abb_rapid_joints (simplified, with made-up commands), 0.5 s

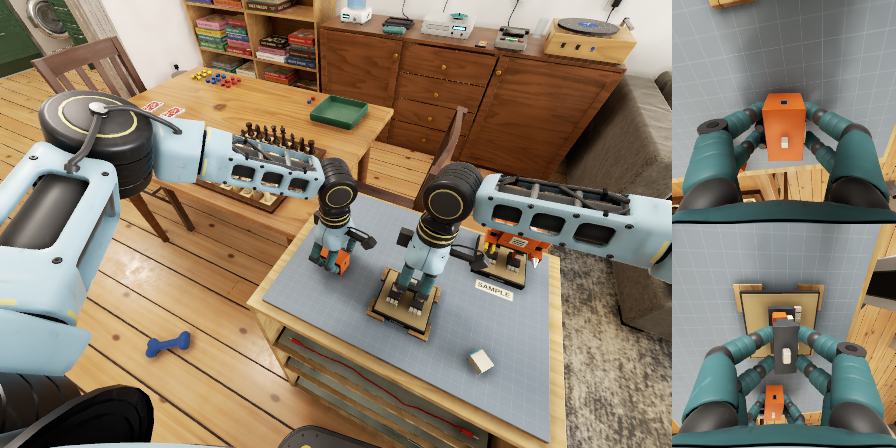R joints 93 27 -103 98 97 -78 -100, 432 -53 91, -10 4 -99, -98 17 10, 18, tips 19 -15 129, 19 19 131, -19 19 131, -19 -16 129. L joints 100 28 -121 94 98 -64 41, 483 119 42, 0 0 -100, -94 34 0, 30, tips 19 23 130, 19 -23 131, -19 -32 131, -19 28 130. Torso joints 678. Base. Camera 131 21 576, 64 17 -75, 26 -97 0
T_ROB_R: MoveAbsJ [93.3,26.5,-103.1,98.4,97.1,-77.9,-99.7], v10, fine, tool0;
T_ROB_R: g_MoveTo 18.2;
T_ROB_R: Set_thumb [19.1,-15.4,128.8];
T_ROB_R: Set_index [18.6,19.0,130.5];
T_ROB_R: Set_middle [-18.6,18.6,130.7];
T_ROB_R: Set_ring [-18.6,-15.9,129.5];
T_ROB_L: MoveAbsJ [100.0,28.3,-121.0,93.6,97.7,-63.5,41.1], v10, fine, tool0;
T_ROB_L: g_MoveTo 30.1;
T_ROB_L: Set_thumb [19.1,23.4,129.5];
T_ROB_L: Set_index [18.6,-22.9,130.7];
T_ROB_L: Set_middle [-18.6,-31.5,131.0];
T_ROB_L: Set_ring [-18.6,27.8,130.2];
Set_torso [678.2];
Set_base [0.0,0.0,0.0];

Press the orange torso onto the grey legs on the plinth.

T_ROB_R: MoveAbsJ [93.4,26.6,-103.0,98.4,97.2,-78.2,-99.7], v10, fine, tool0;
T_ROB_R: g_MoveTo 40.6;
T_ROB_R: Set_thumb [19.1,-31.0,130.3];
T_ROB_R: Set_index [18.6,33.6,131.0];
T_ROB_R: Set_middle [-18.6,33.2,131.2];
T_ROB_R: Set_ring [-18.6,-31.6,131.1];
T_ROB_L: MoveAbsJ [100.0,28.3,-121.0,93.8,97.7,-63.5,41.2], v10, fine, tool0;
T_ROB_L: g_MoveTo 15.1;
T_ROB_L: Set_thumb [18.7,-19.4,101.7];
T_ROB_L: Set_index [18.6,32.2,77.7];
T_ROB_L: Set_middle [-18.6,29.3,82.0];
T_ROB_L: Set_ring [-18.6,-29.4,81.6];
Set_base [-0.1,0.2,0.0];
